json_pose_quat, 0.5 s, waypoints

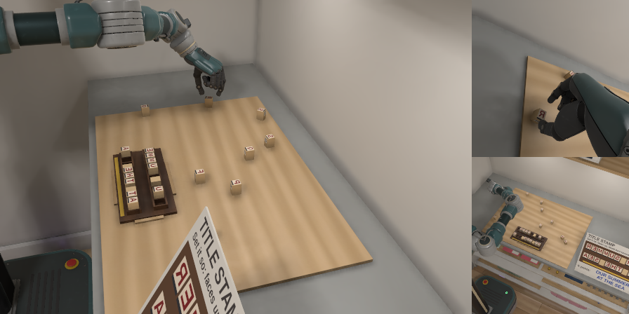R 642 103 61, 0 0 -100, 91 -41 -1, 21, tips 15 22 125, 15 72 126, 7 44 74, -10 40 66, -21 39 59. Base. Camera 390 -1030 643, 23 78 -58, 96 -27 1
{"arm": {"position": [0.642, 0.103, 0.061], "rotation": [0.002, -0.839, -0.544, 0.001], "gripper": 0.021, "thumb": [0.015, 0.022, 0.125], "index": [0.015, 0.072, 0.126], "middle": [0.007, 0.044, 0.074], "ring": [-0.010, 0.040, 0.066], "little": [-0.021, 0.039, 0.059]}, "base": [0.000, 0.000, 0.000]}

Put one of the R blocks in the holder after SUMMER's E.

{"arm": {"position": [0.637, 0.104, 0.039], "rotation": [0.000, -0.830, -0.558, 0.003], "gripper": 0.008, "thumb": [0.015, 0.031, 0.125], "index": [0.015, 0.062, 0.126], "little": [-0.021, 0.040, 0.059]}}
